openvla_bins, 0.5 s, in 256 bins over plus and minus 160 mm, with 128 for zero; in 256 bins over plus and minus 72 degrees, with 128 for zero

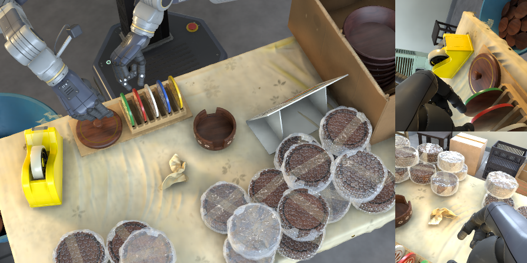R -222 -62 1463, 41 25 88, 50 74 -44, 19, tips 15 23 125, 15 71 126, 6 43 75, -10 41 66, -21 39 59. L -163 -123 1564, 22 85 48, 92 -35 18, 7, tips 15 -31 124, 15 -62 126, 7 -43 74, -10 -40 66, -21 -39 60. Camera 1408, -2 -51 -86

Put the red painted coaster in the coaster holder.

128 128 128 128 128 128 51 128 128 128 128 128 128 128 128 128 128 128 128 128 128 128 128 137 144 128 128 128 18 128 128 128 128 128 128 128 128 128 128 128 128 128 128 128
